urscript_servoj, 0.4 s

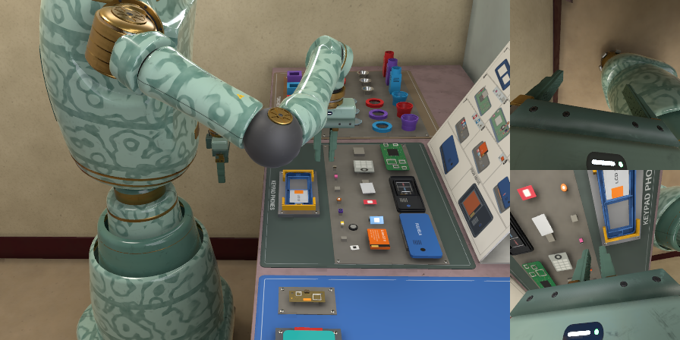R joints 76 33 -76 111 113 -121 26, 443 -118 856, -1 -1 -100, -100 0 1, 17. L joints -31 12 4 113 37 -85 26, 169 309 570, -1 -1 -100, 1 -100 1, 110. Torso joints 266. Base. Camera 366 -1147 1433, -6 86 -51, 100 5 -4
servoj([1.3346, 0.5689, -1.3284, 1.9338, 1.9789, -2.1147, 0.4612]) # right
rq_move(215) # right
servoj([-0.5378, 0.2091, 0.0701, 1.9672, 0.6528, -1.4910, 0.4613]) # left
rq_move(0) # left
set_torso([0.266])
set_base([0.000, 0.000, 0.0000])

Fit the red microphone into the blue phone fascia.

servoj([1.3228, 0.3809, -1.3340, 1.7370, 1.9098, -2.1019, 0.4369]) # right
servoj([-0.5385, 0.2092, 0.0704, 1.9686, 0.6535, -1.4918, 0.4615]) # left
set_base([0.000, 0.000, 0.0001])
